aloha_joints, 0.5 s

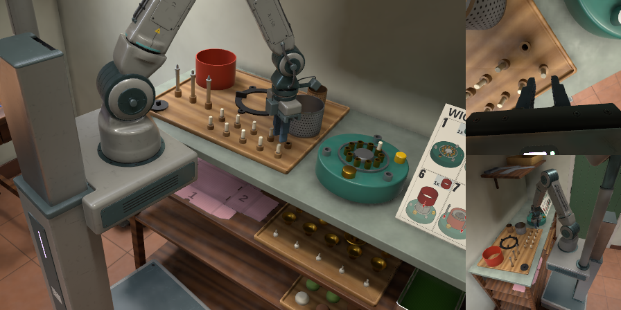R joints 20 26 -8 125 7 28 -12, 421 -183 87, 1 -1 -100, -36 -93 0, 25. Torso joints 585. Base. Camera -450 -823 786, 59 55 -59, 71 -71 4
[0.350, 0.461, -0.138, 2.188, 0.126, 0.483, -0.212, 0.23, 0.585, 0.000, 0.000, 0.000]

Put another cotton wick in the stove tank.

[0.359, 0.500, -0.130, 2.180, 0.130, 0.464, -0.225, 0.23, 0.585, 0.000, 0.000, 0.000]
